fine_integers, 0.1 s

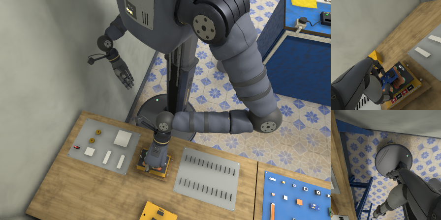R 175 -112 71, 9 92 -37, -8 -36 -93, 96, tips 15 -12 123, 21 106 124, 4 106 125, -13 107 122, -28 104 102. L 365 263 82, 2 5 -100, -94 -34 -3, 17, tips 17 -24 107, 17 -68 108, 6 -45 63, -10 -43 56, -22 -42 51. Base. Camera 424 392 847, -31 -30 -90, -68 73 -1
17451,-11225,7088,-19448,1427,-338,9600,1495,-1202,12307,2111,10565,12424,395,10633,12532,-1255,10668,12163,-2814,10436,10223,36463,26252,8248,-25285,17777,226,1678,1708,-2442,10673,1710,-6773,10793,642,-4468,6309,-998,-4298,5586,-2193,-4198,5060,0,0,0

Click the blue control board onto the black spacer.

17454,-11238,7084,-19447,1429,-336,9600,1492,-1200,12307,2112,10562,12425,393,10631,12533,-1256,10666,12164,-2815,10434,10224,36537,26130,7800,-25331,17732,403,157,1693,-3020,10449,1794,-6104,10503,643,-4476,6310,-1010,-4321,5575,-2157,-4199,5051,-1,5,4
